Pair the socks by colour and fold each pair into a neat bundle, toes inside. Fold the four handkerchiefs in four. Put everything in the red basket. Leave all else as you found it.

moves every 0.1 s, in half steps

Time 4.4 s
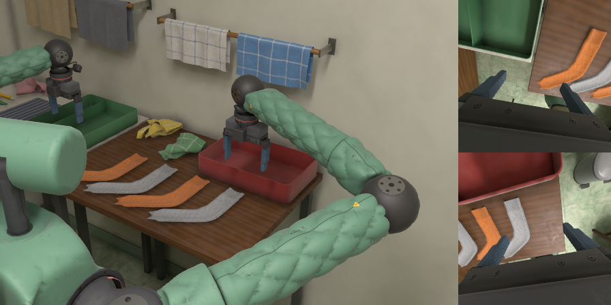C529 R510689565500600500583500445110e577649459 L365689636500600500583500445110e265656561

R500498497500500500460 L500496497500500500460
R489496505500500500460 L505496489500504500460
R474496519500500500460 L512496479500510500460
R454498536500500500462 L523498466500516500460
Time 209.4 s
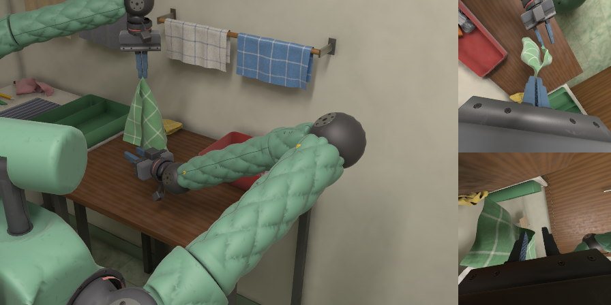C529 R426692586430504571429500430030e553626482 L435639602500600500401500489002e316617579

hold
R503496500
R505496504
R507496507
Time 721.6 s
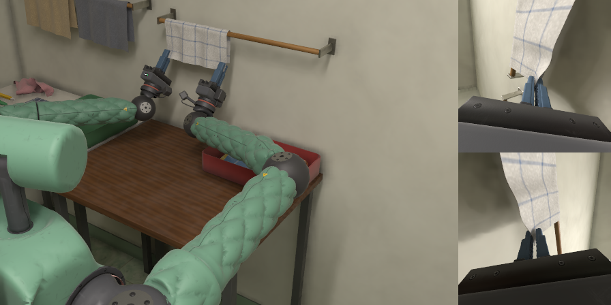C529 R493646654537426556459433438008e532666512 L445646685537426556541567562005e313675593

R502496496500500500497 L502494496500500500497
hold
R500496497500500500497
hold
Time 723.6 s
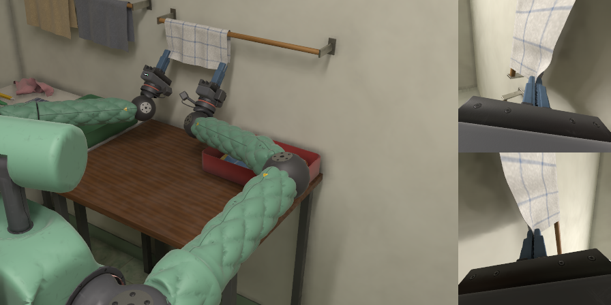C529 R493646654537426556459433438002e532666512 L445646685537426556541567562002e313675592

R484476472485500511500 L487476475485500511500
R478474466484500512500 L486474471482500513500e468478486
R479472464481500514500e513486488 L482472468481500514500
R479474464481500514500e510484490 L481472467479500515500
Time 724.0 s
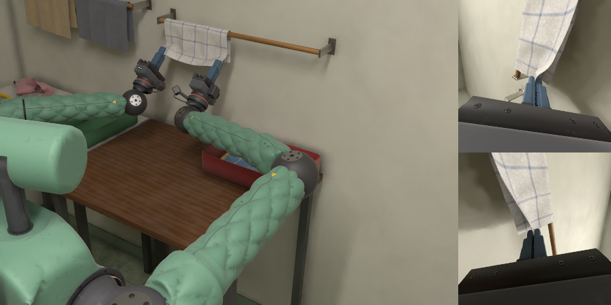C529 R489642648543437565465422448002e537663508 L441642679543437565535577553002e303670589

R477472465479500515500 L479472468478500514500
R478476466478500514500 L480474465478500514500
R480474465476500515500 L480474465477500516500
R479474464479500515500 L479472464477500516500
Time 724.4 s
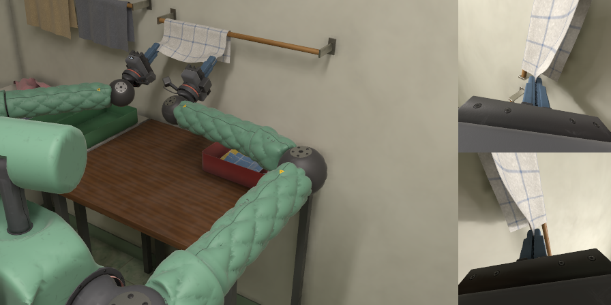C529 R485638642548451573472413459002e541658505 L437638674548451573527587541002e293665583

R477474462477500516500e499484498 L479472464477500516500
R480474462477500516500e497484500 L479474464476500515500
R481476464477500516500e497486500 L479476464476500515500
R480482465478500514500e496490501 L480478465476502515500
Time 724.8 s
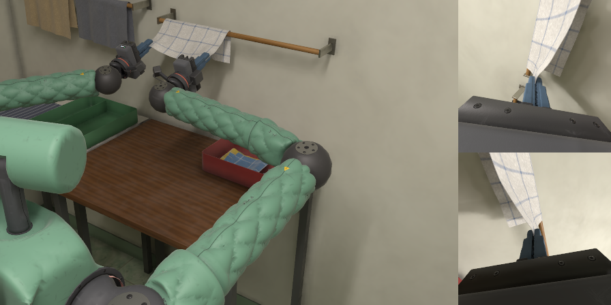C529 R480633635552469579483405474002e542653503 L432633667552469580517595526002e285659577

R479480468478500514500e492488503 L481482467477500516500
R478482466477500516500e492490503 L480484465477500516500
R480484465477500516500 L481482464478500514500
R480486465478500514500 L481484467476500515500
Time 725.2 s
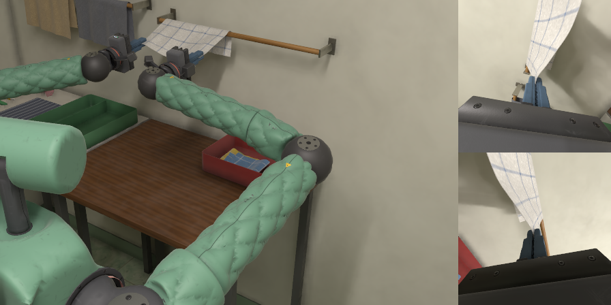C529 R475630627555491583495400492002e542650502 L428630659555490583506600508002e280653572

R481484467477500516500 L481484467477500516500
R481486467477500516500 L481486467477500516500
R481488467476500515500 L479490468476500515500e491476487
R481492467478500514500 L481492467476500515500e493472487
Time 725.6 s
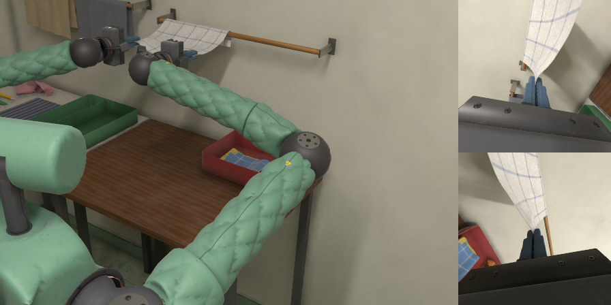C529 R471628621554510583505401509002e541647502 L423628653555510583495600492002e276648569

R483494466477502516500 L481496467476500515500
R484500467477502516500 L483500466477500516500
R482502468476500515500 L484502467477500516500
R482504468478500514500 L484504467477500516500
